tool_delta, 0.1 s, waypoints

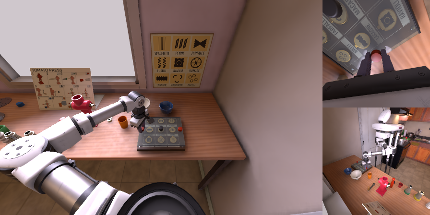R -115 560 416, 0 100 0, -41 0 -91, 25. Base. Head 0 43. Camera 611, 0 68 73, 100 0 0

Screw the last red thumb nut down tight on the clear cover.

R500500499499499533486 B500500500 E499499
